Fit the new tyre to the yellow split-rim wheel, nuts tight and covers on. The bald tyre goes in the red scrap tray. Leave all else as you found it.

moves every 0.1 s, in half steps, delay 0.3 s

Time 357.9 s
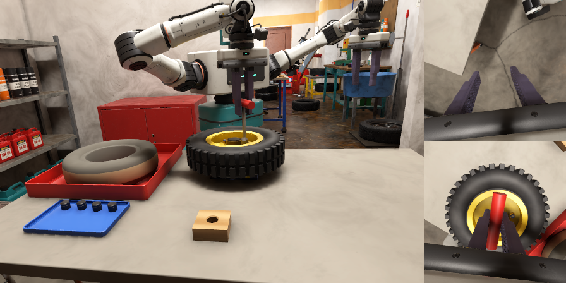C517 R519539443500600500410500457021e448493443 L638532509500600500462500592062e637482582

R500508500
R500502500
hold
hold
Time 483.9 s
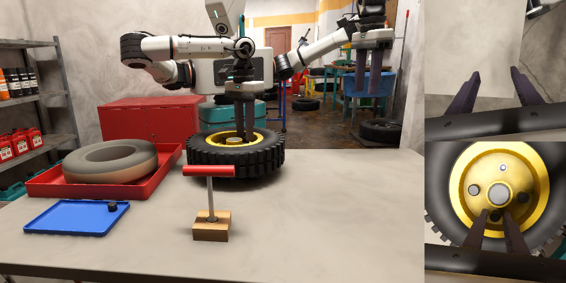C517 R520559457500600500440500580031e445490453 L616532463500600500495500600062e640481532

R405500437502488501500e418520527
R403502437499486502500
R405500437499484502500
R405500435499484502500
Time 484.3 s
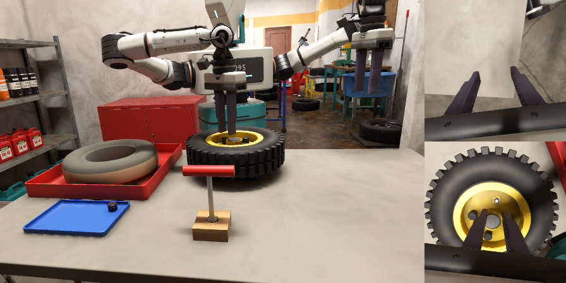C517 R502554445501600501433500575031e428492458 L616532463500600500495500600062e640481532

R405504435499484502500
R405510437497484501500
R406520438497484501500e463516526
R408528439499484502500e472514521
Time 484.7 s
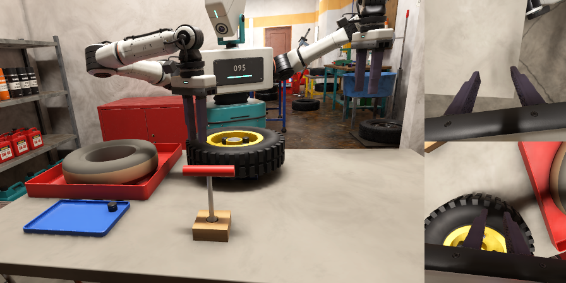C517 R481555431500600501425500566031e415498465 L616532463500600500495500600062e640481532

R411534438500484500500e478516517
R412540440500486500500
R411542442497488501500
R414542441497488501500
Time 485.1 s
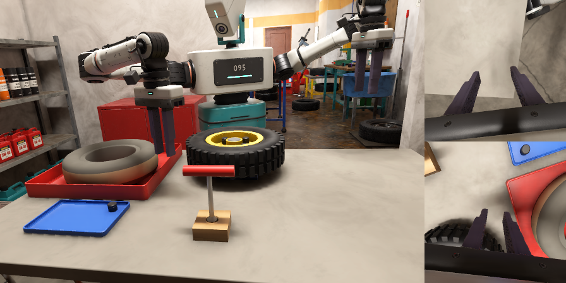C517 R460560417501600501417500556031e407502469 L616532463500600500495500600062e640481532

R419542445497490501500
R429540452497492501500
R450532464
R474522479497498501500
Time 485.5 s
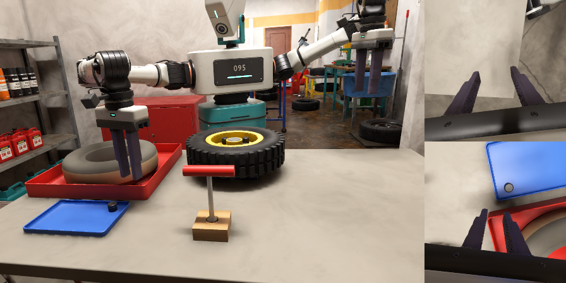C517 R443569406501600501413500549031e406505471 L616532463500600500495500600062e640481532

R489510489
hold
hold
hold
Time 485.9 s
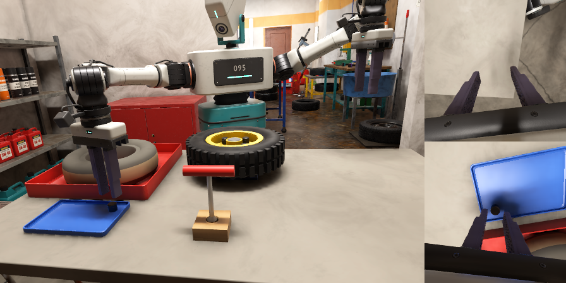C517 R433575399501600500412500547031e407508469 L616532463500600500495500600062e640481532

R500508500
R500518500
R502530501
R502538501e501504498
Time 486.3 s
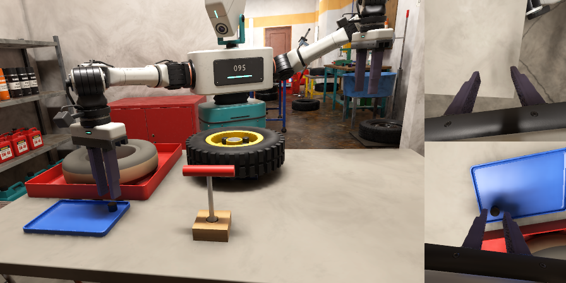C517 R433576399500600500412500547031e407509469 L616532463500600500495500600062e640481532

R500532500
R500522500
R500512500
hold
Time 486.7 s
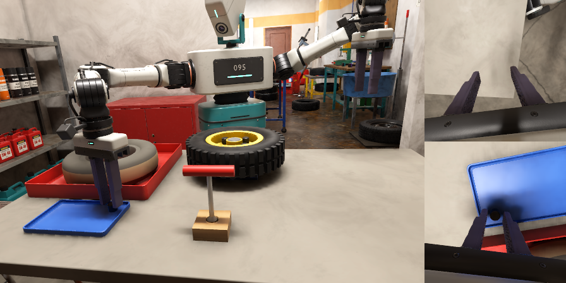C517 R433583399500600500412500547031e407510469 L616532463500600500496500600062e640481532

hold
R500498500500500500485
hold
R500500500
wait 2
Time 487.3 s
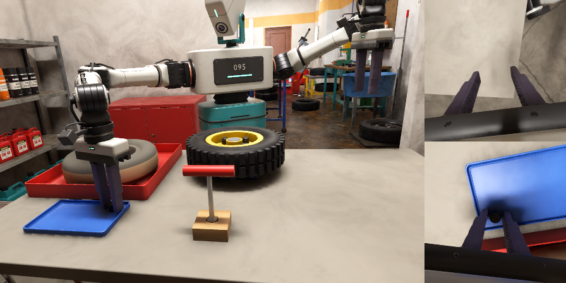C517 R433584399500600500412500547031e407510469 L616532463500600500495500600062e640481532

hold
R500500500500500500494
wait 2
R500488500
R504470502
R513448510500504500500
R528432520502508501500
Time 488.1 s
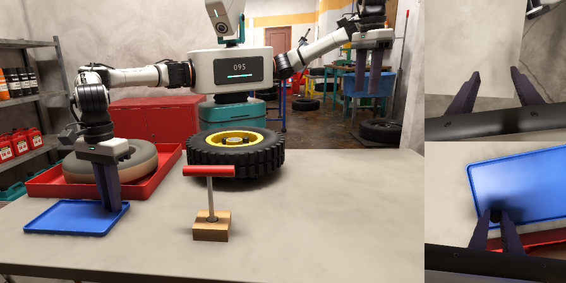C517 R433584399500600500412500547021e407510469 L616532463500600500495500600062e640481532

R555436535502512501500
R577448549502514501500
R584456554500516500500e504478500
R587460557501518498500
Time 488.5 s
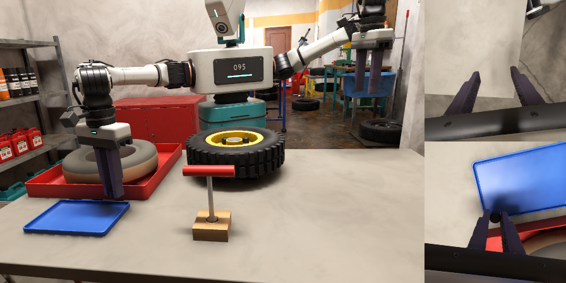C517 R437573401500600500413500549021e406507470 L616532463500600500495500600062e640481532

R589460558503520499500
R587460557503520499500
R589466558503518499500
R591472559503518499500e530474480
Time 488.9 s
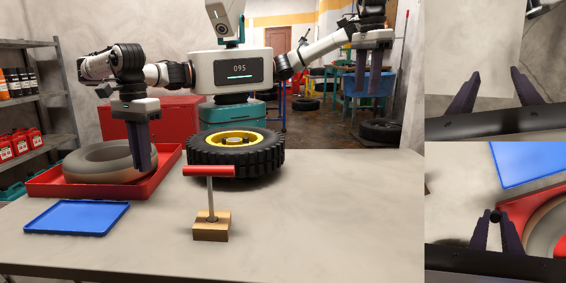C517 R454563413499600499420500560021e406503470 L616532463500600500495500600062e640482532

R592480559503518499500e538472476
R592488559501518498500e543476474
R592494559501516498500
R591500559501514498500
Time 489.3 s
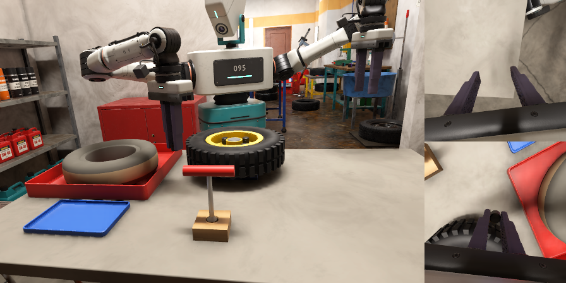C517 R474555426499600500429500571021e412499466 L616532463500600500495500600062e640481532

R580518552501510498500
R563532541501506498500
R536534523
R513530510e509504495
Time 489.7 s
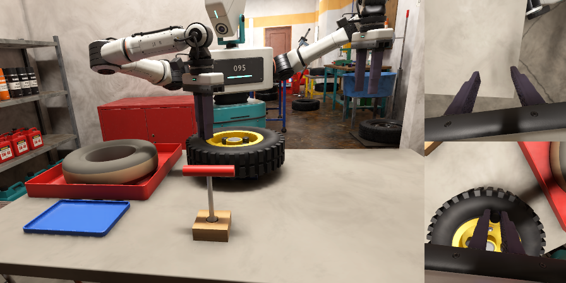C517 R497554441500600499440500580021e426494459 L616532463500600500495500600062e640481532

R504518502
R501504498500500500500
hold
hold
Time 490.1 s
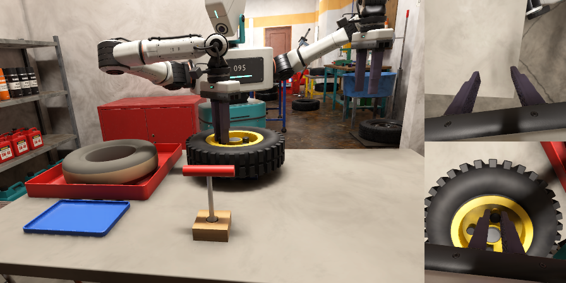C517 R503561445500600500441500581021e429495457 L616532463500600500495500600062e640481532

R498506499
R500512500
R500514500
R499516502
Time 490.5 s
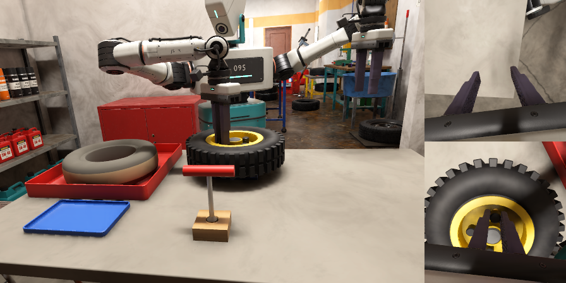C517 R503561445500600500441500581021e429495457 L616532463500600500495500600062e640481532

R499518502
R500516500
R501518498
R501522498
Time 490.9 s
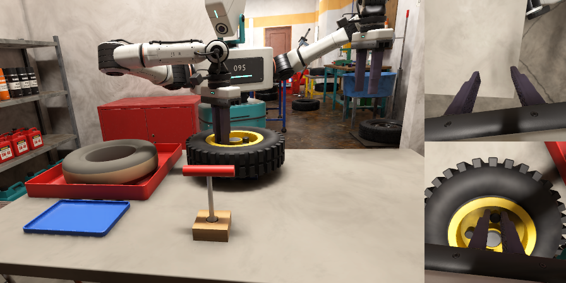C517 R503564445500600500441500581021e429496456 L616532463500600500495500600062e640481532

R500512500
R500502500
R500500500
hold
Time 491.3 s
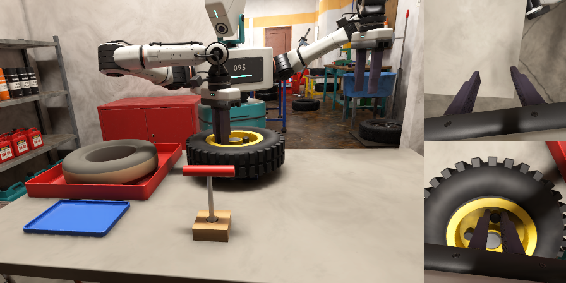C517 R503565445500600500441500581021e429497456 L616532463500600500495500600062e640481532

hold
hold
R500500500500500500511
hold
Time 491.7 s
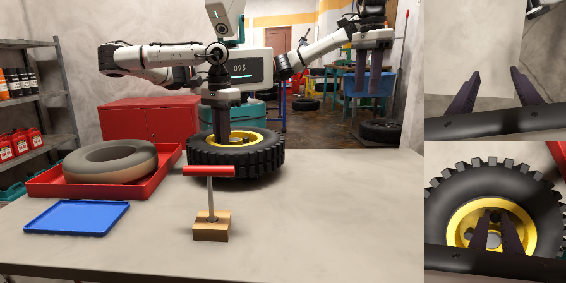C517 R503565445500600500441500581021e429497456 L616532463500600500495500600062e640481532

hold
hold
hold
hold
R499488497
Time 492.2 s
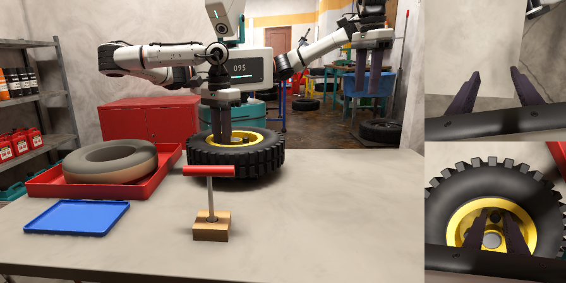C517 R503565445500600500441500581032e429497456 L616532463500600500495500600062e640481532

R497472497
R488450487
R476436475500500500529
R456440454e475482518
R441454437e473488519
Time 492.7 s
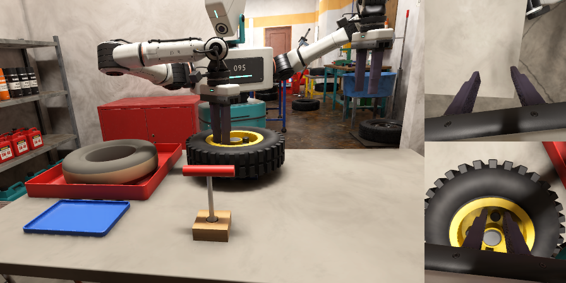C517 R502559444500600500441500581032e428495457 L616532463500600500495500600062e640481532

R433464427e474498515
R431470425e480500511
R430472424
R430472424
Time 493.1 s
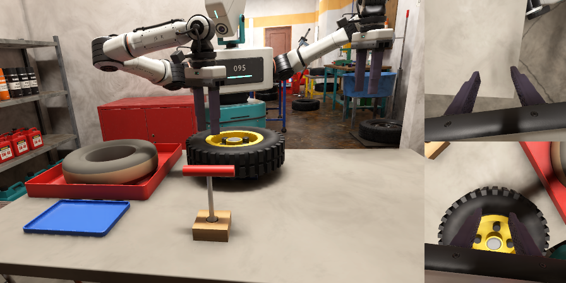C517 R490547431500600500441500581061e422493461 L616532463500600500495500600062e640481532

R431472425
R431472425
R430472424
R432472423e525484491
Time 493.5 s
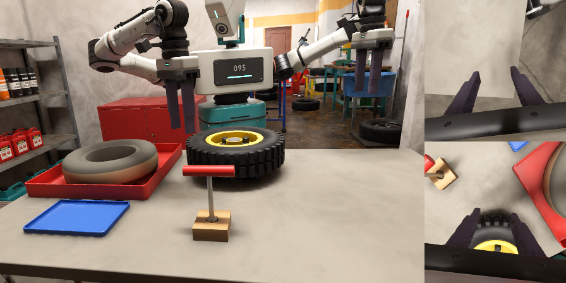C517 R477541416501600501441500581061e420493462 L616532463500600500495500600062e640481532

R438474429
R445476439
R462484456
R477492471
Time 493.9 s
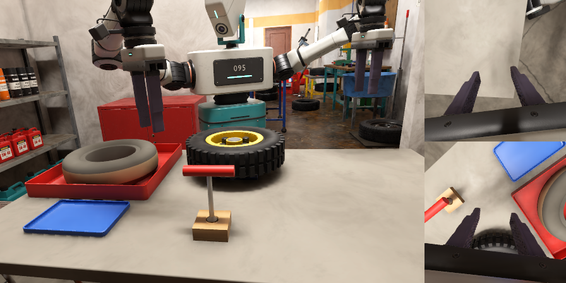C517 R460534397501600501441500581061e426490460 L616532463500600500495500600062e640481532

R491496485
hold
R501500498
hold
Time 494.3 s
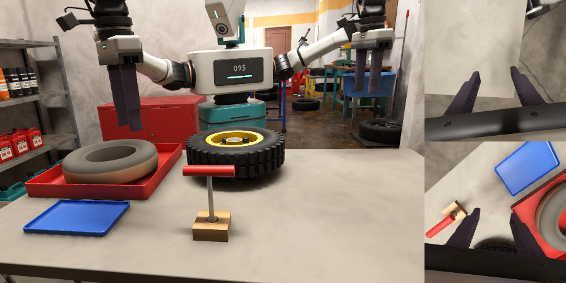C517 R454532391501600500441500581061e431489458 L616532463500600500495500600062e640481532

hold
hold
hold
hold
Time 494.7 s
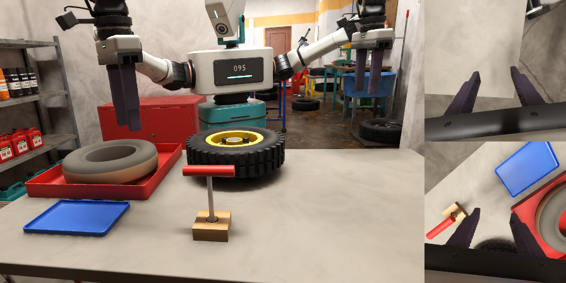C517 R454532391500600500441500581061e431489458 L616532463500600500495500600062e640481532

hold
hold
hold
hold
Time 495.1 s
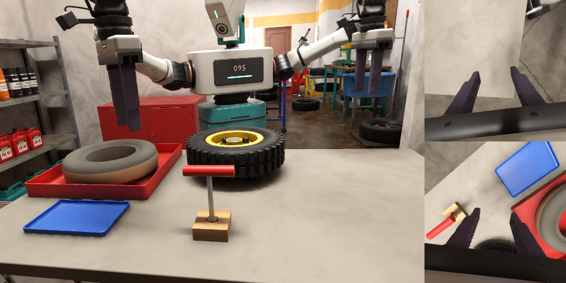C517 R454532391500600500441500581061e431489458 L616532463500600500495500600062e640481532

hold
hold
hold
hold
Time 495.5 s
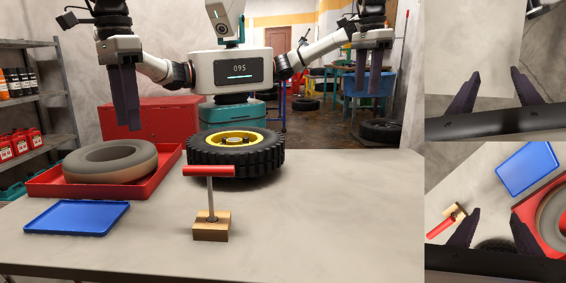C517 R454532391500600500441500581061e431489458 L616532463500600500495500600062e640481532

done
